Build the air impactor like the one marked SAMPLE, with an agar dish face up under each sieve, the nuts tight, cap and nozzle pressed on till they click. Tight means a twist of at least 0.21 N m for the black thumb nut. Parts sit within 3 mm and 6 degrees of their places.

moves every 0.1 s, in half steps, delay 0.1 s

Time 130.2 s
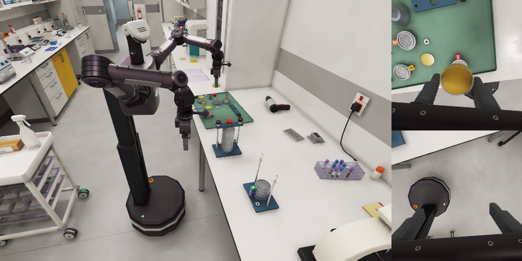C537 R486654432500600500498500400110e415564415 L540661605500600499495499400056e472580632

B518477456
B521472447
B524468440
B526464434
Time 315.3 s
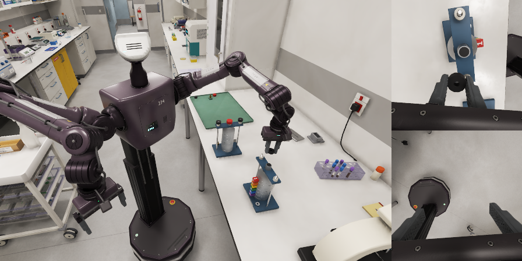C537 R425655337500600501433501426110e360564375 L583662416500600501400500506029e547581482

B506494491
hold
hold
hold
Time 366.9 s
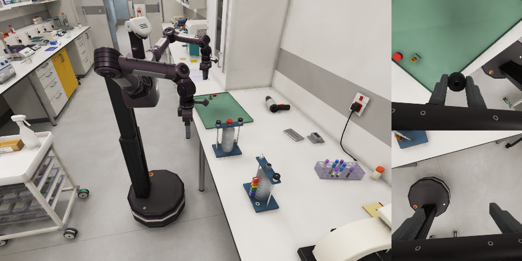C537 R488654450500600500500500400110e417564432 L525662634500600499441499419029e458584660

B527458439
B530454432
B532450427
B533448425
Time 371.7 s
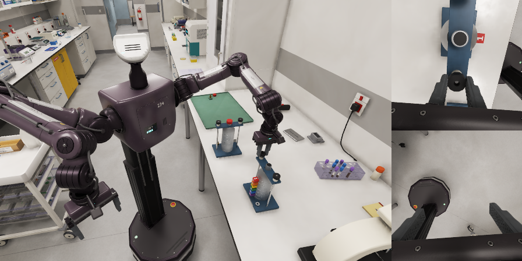C537 R424654336500600500432500427110e360564373 L577672429499600500402499482029e550585496

hold
hold
L499504503500544500500
L499504503500588500500
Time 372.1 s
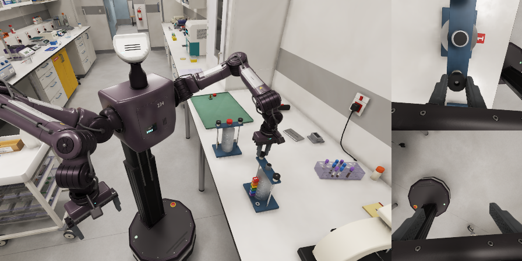C537 R424654336500600500432500427110e361564373 L577672429499600500400499495029e549584496

L496504501500604500500e494484490
L496504501498606501504
L496504501498606501500e499498496
L496502501500604500500
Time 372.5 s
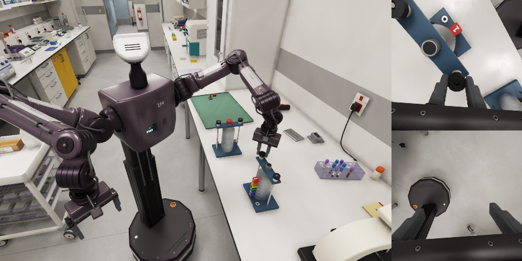C537 R424654336500600500432500427110e361564373 L578672429499600500426500567029e548581495

L497502503500604500500e503506497
L497502503498606501500
L497502503498604501500e501502497
L497502503498604501500e503504497
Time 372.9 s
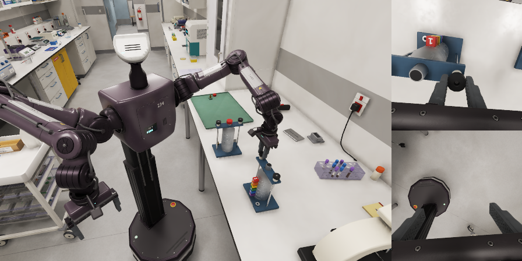C537 R424654336500600500432500427110e360564373 L578672429500600500495500600029e548581495

L497502503498604501500
L497502503500606500500e500502496
L497502503500606500500
L497502503498604501500e501504497
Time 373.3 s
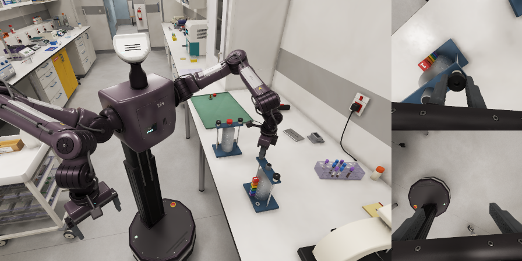C537 R424654336500600500432500427110e360564373 L578672429500600500567500574029e548581495

L497502503498604501500
L497502503500604500500e502502495
L497502503500606500500e505508496
L498502505501606502500
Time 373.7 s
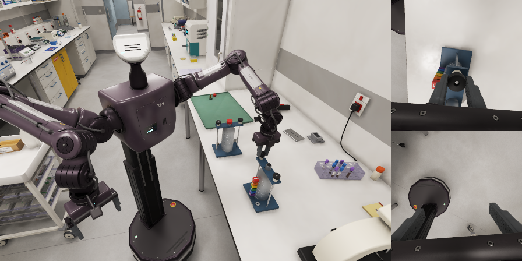C537 R424654336500600500432500427110e360564373 L577672429500600500599500514029e548581495

L498502505500604500500e500500494
L498502505500596500500
L498502505501560502500
hold
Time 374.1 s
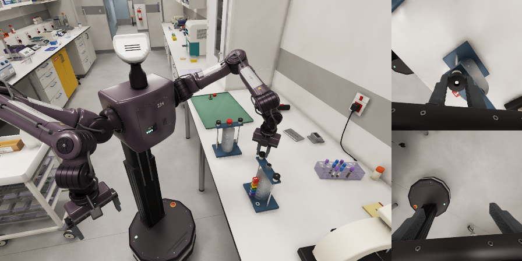C537 R424654336500600500432500427110e360564373 L577672429500600500582500443029e548581495

hold
L498502505500500500500
hold
hold
L498502505500500500512
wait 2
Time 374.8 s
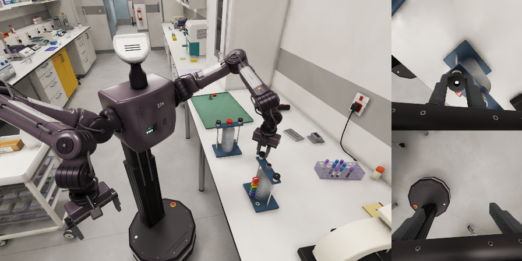C537 R424654336500600500432500427110e360564373 L577672429500600500581500441029e548581495

hold
hold
hold
L498498501500492500500
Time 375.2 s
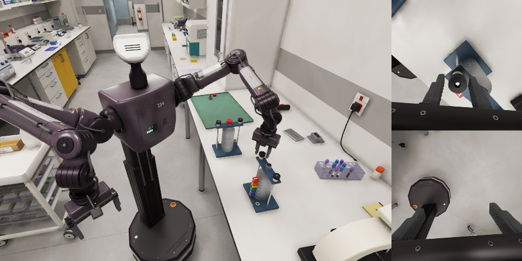C537 R424654336500600500432500427110e360564373 L577672429500600500581500441041e548581495

L498498501500452500500
L498498501500412500500
L499498503500394500500
L499498503500392500500
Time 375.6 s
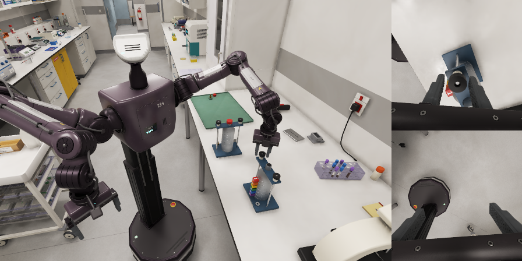C537 R424654336500600500432500427110e361564373 L577672429500600500600500493041e549584496

L501500502500392500500
L499500503500390500500
L499498503500390500500
L499498503500390500500e503506497
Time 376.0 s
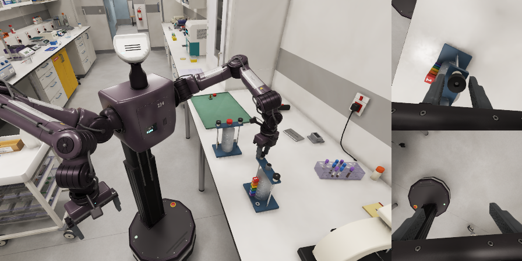C537 R424654336500600500432500427110e360564373 L577672429500600500572500569041e551588497

L497500503502392499500e498492490
L498498501500392500500
L499500503500392500500e502504495
L499500503500390500500e499494492
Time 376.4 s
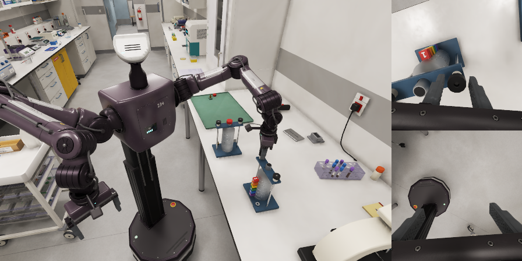C537 R424654336500600500432500427110e360564373 L577672429500600500498500600041e551588497

L498498501500390500500
L497498503501392502500e500500494
L499500503500392500500e498494490
L499498503502390499500
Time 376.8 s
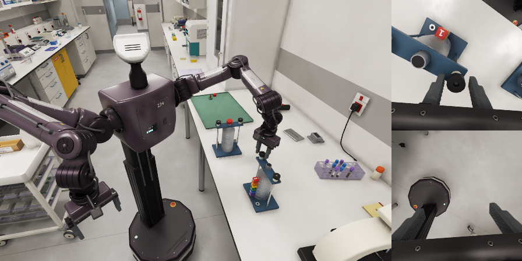C537 R424654336500600500432500427110e360564373 L577672429500600500425500566041e551587497

L497498503500390500500e502502493
L499500503500390500500e500498494
L499498503500392500500
L497498503500392500500e502500493
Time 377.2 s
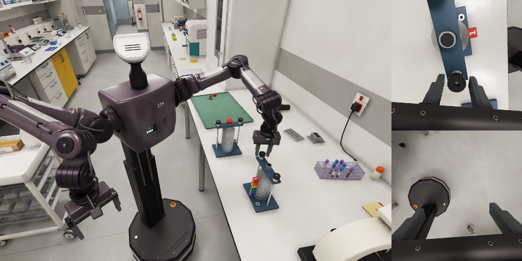C537 R424654336500600500432500427110e360564373 L577672429500600500401500489041e551588497

L499500503500390500500e499494492
L498498501500398500500
L499500503500438500500
L499500503500478500500
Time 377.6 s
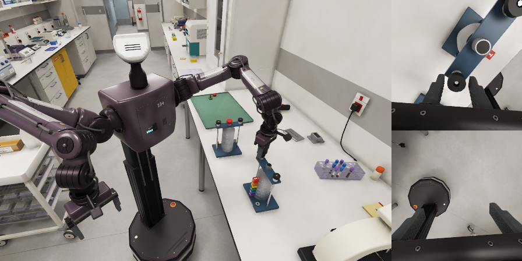C537 R424654336500600500432500427110e360564373 L577672429500600500430500429041e551588497

hold
L498498501500500500482
L499498503500502500500
hold
hold
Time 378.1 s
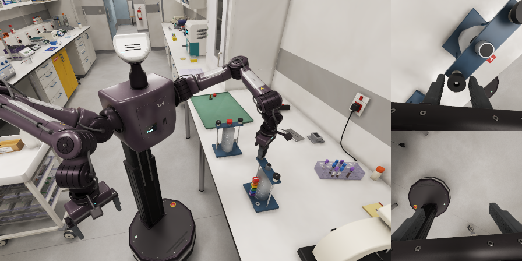C537 R424654336500600500432500427110e360564373 L577672429500600500431500427041e551589497

hold
hold
L499498503500508500500
L499498503500546500492
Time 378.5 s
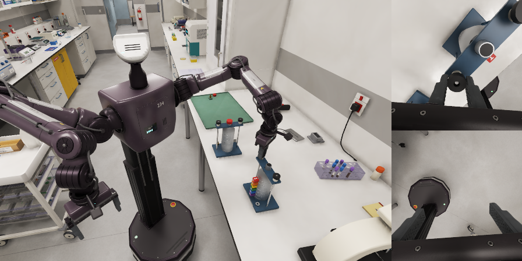C537 R424654336500600500432500427110e360564373 L577672429500600500431500428029e551589497

L499498503498588501500e495486491
L499498503498606501500
L498498501500608500500
L498498501500610500500e494482490
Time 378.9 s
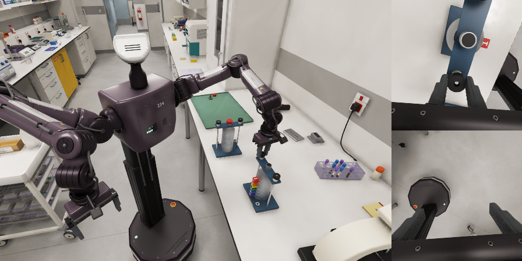C537 R424654336500600500432500427110e360564373 L577672429500600500401500484029e550586496

L496498501498610501500
L496498501498610501500
L496498501498610501500e492480490
L496498501498610501500e497492493
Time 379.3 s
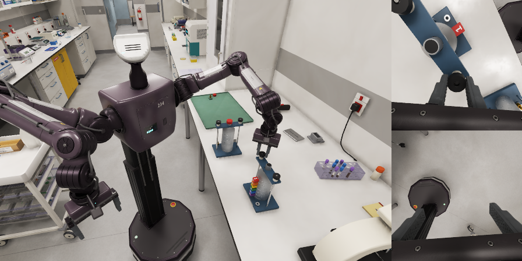C537 R425654336500600500432500427110e360564373 L578672429500600500423500563029e548582495

L496498501500610500500
L496498501500610500500e500502496
L497498503498610501500
L495498504498610501500
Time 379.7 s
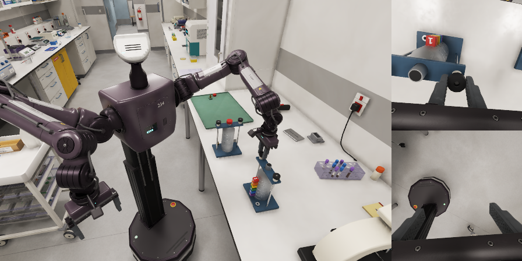C537 R425654336500600500432500427110e360564373 L578672429500600500485500599029e548581495

L495498504498610501500e503504497
L495498504498610501500
L495498504498610501500e503506497
L495498504498610501500
